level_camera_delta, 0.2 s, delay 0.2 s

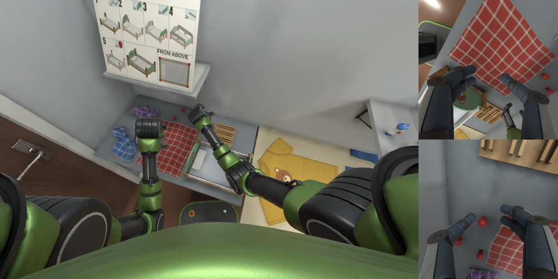R -54 783 553, 1 98 20, 0 20 -98, 42, tips 0 -30 145, 12 29 146, -12 29 147. L -232 673 353, 0 100 0, -27 0 96, 42, tips 0 30 145, 12 -29 147, -12 -29 147. Base. Camera 844, 0 88 47, 100 0 0

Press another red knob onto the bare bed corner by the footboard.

R461502523500499500500t500500499i500500500m500500500 L500500500500500500501t500500500i500500500m500500500
